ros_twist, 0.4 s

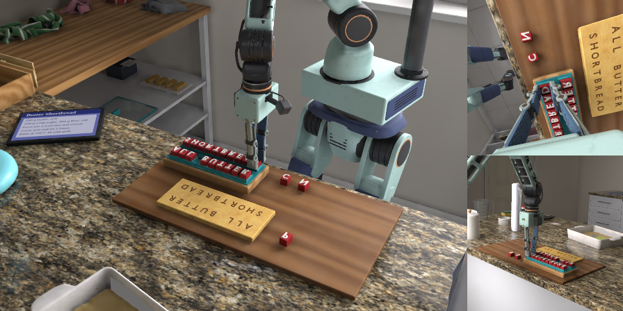R 438 31 67, 0 0 -100, 98 22 0, 23. Base. Camera 1244 753 785, -59 -59 -55, -70 72 -2

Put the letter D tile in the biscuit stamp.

twist: {linear: {x: 0.000, y: 0.000, z: 0.002}, angular: {x: 0.00, y: 0.00, z: 0.00}}
gripper: {position: 0.040}
cmd_vel: {linear: {x: 0.000, y: 0.000}, angular: {z: 0.000}}
